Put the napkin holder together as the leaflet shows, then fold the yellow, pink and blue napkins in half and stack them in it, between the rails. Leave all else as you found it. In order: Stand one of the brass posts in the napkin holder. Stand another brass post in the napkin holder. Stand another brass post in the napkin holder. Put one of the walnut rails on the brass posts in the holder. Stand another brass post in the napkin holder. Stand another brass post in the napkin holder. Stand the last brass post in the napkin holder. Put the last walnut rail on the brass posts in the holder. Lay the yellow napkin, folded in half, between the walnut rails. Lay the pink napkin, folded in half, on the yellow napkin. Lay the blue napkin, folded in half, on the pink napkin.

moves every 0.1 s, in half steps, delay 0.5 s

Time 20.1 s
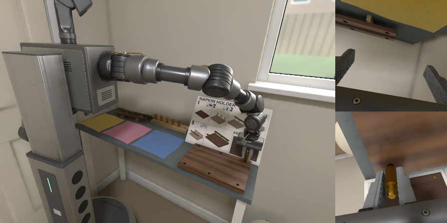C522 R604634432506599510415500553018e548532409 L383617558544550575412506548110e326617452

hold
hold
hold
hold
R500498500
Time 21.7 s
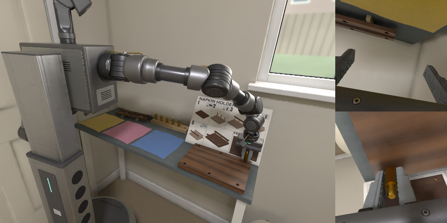C522 R604635432507599511415500553018e548533410 L383617558544550575412506548110e326617452

hold
hold
hold
R502512501
R502516501
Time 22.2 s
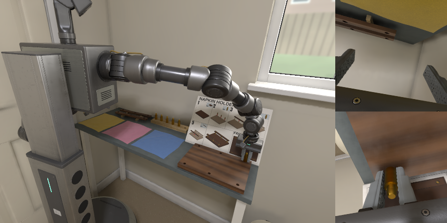C522 R604637432507599511415500553018e548533411 L383617558544550575412506548110e326617452

R502518501
R502520501
R502522501
hold
hold
hold
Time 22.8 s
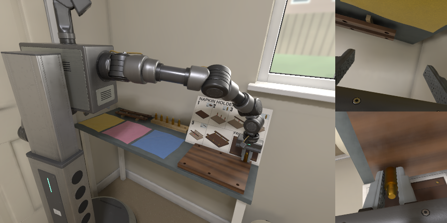C522 R604637432506599510415500552018e548534412 L383617558544550575412506548110e326617452

hold
R502524501
R502528501
R502530501
R500532500
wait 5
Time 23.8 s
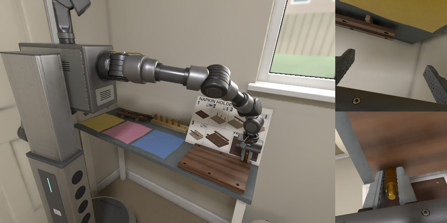C522 R604637432507599511415500552019e548534412 L382617558544550575412506548110e326617452

R502520501
R500516500
R502512501
R500506500
R500502500
R500498500
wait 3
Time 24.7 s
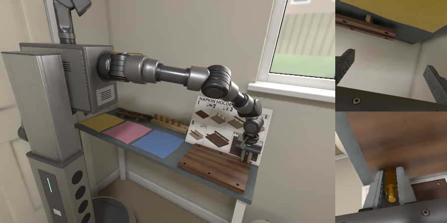C522 R604638432507599511415500552018e548534412 L383617558544550575412506548110e326617452

hold
hold
R500496500
hold
hold
hold
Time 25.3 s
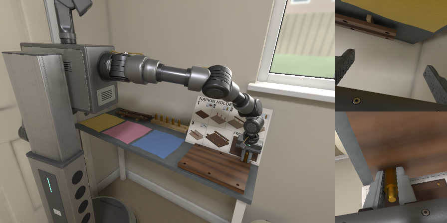C522 R604638432506599510415500552018e548534412 L383617558544550575412505548110e326617452

hold
hold
hold
R498498499
hold
hold
hold
R500498500500500500516
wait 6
R497500501
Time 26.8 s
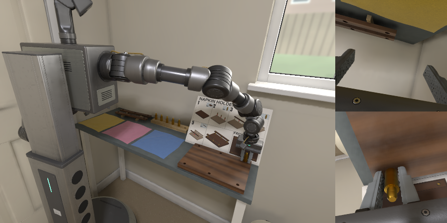C522 R604638432506599510415500552034e548534411 L383617558544550575412506548110e326617452

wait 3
R501488498
R501476498
R499458497
R498448499
R496436498
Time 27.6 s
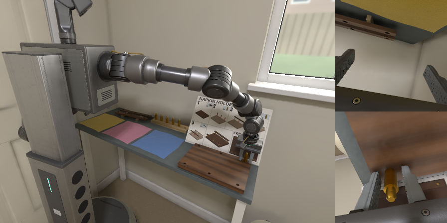C522 R604638432506599510415500552034e548534411 L383617558544550575412506548110e326617452

R488436503500500500500
R463448518
R435466536
R416482549
R407494554
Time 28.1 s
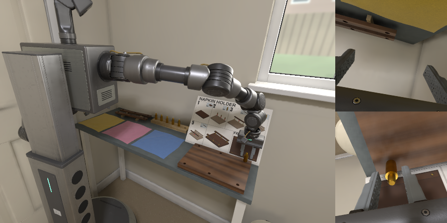C522 R604629432506599510415500552034e547531408 L383617558544550575412506548110e326617452

R405500557
R406502556e492504488
R405500557e495504496
R406500556e500506504
R406500556
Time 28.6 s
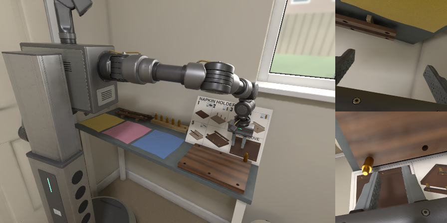C522 R591619439507599510415501552034e543528396 L383617558544550575412506548110e326617452

R403500557
R406500556
R408500556
R409500559500500500500
R411500563
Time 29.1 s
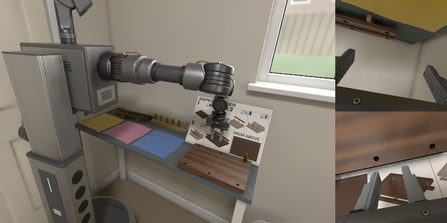C522 R567619453507599510415501552034e542528393 L383617558544550575412506548110e326617452

R416500571
R421502576
R425502580e520510615
R430504584e513508625
R438504590e503506631
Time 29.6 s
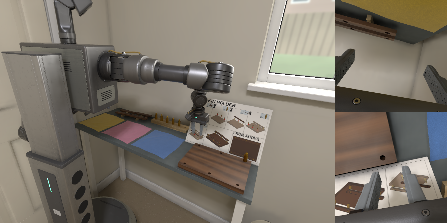C522 R543619468507599510415501552034e546528403 L383617558544550575412505548110e326617452

R446506594e497506624
R455508598e488506620
R466512597e484508605
R487520595e481512588
R509528590e482514567
